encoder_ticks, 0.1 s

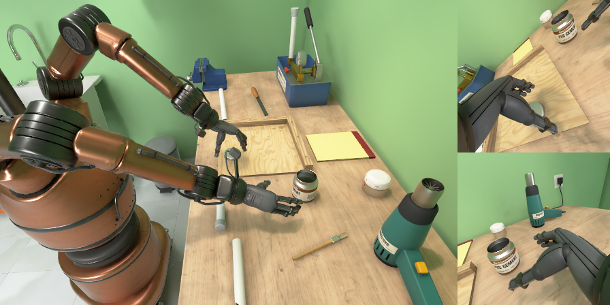R joints 21 59 14 82 2 -29 35, 726 -229 72, 67 55 -50, 63 -77 1, 81, tips 13 -12 103, 18 89 104, 3 90 105, -10 90 102. L joints -44 63 -34 86 -31 16 73, 597 -32 66, 1 -11 -99, -96 -27 2, 80, tips 13 7 104, 18 -86 105, 3 -86 105, -11 -86 102. Torso joints 148. Camera 612 -668 573, -3 78 -63, 100 -3 -7
2290,2722,2207,2982,2066,1718,2444,81,13,-12,103,18,89,104,3,90,105,-10,90,102,1549,2760,1667,3031,1691,2225,2874,80,13,7,104,18,-86,105,3,-86,105,-11,-86,102,148

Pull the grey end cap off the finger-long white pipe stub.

2303,2653,2190,3023,2034,1820,2413,81,13,-11,103,18,90,104,3,90,105,-10,90,102,1553,2738,1704,3043,1699,2180,2863,81,13,7,105,18,-86,106,4,-86,105,-11,-87,102,148
